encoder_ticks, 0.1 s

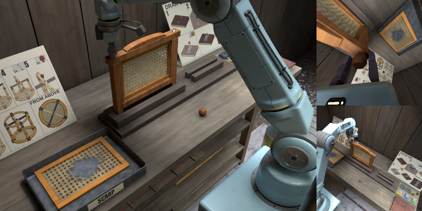R joints -17 34 -2 72 -24 88 -66, 619 158 306, 0 1 -100, -82 57 1, 43. Torso joints 524. Base. Camera -98 618 779, 58 -52 -63, -67 -74 0
1857,2436,2024,2864,1772,3055,1292,43,524,0,0,2048

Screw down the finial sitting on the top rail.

1904,2426,2089,2882,1742,3043,1008,43,524,0,0,2048
